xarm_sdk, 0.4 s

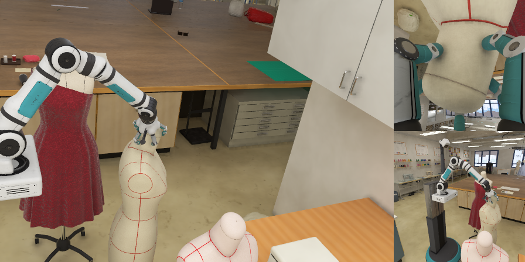R 661 184 1238, 28 50 -82, -16 87 47, 97, tips 0 -50 146, 58 -18 146, 31 44 147, -38 53 146, -60 -20 146. Camera 45 -1356 2149, 43 78 -46, 90 -41 15
arm.set_servo_cartesian([660.8, 184.2, 1238.2, 150.0, 18.9, -180.0])
arm.set_gripper_position(520)
arm.move_thumb(0.0, -49.7, 145.8)
arm.move_index(58.3, -18.2, 146.2)
arm.move_middle(31.1, 44.0, 146.8)
arm.move_ring(-38.3, 53.1, 146.4)
arm.move_little(-59.8, -19.6, 146.3)

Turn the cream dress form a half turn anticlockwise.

arm.set_servo_cartesian([664.5, 186.9, 1238.0, 149.4, 20.3, -160.6])
arm.set_gripper_position(440)
arm.move_thumb(0.0, -24.6, 138.1)
arm.move_index(19.6, -8.5, 136.4)
arm.move_middle(9.1, 10.0, 132.7)
arm.move_ring(-12.2, 16.2, 136.4)
arm.move_little(-21.7, 0.4, 136.3)
